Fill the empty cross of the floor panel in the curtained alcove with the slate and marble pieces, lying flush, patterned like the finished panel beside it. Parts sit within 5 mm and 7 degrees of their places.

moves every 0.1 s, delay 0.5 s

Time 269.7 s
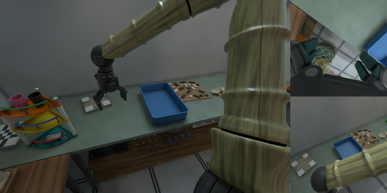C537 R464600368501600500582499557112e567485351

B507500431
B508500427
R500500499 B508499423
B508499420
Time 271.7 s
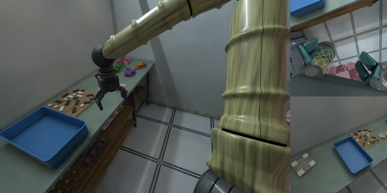C537 R464600368500600500582500557112e567486351

R496502502 B530501542
B538502553
R497500500 B545502561
R497500500 B550503567
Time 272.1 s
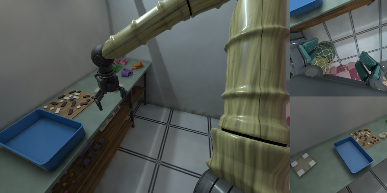C537 R463600368500600500582500557112e568486350

B553504573
B555504575
B556504574
B554504572
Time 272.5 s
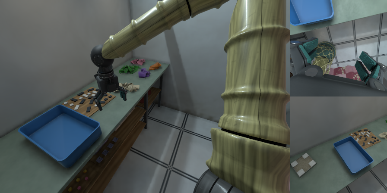C537 R463600368500600500582500557112e567485351

B550503567
B545503560
B539502553
B532502542
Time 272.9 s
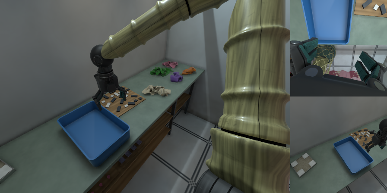C537 R463600368501600500582500557112e567485350

B523501530
R502498498 B513501517
R504498498
hold
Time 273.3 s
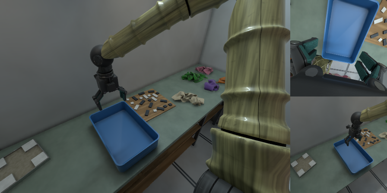C537 R463600368501600499582500557112e567485350

hold
hold
hold
hold
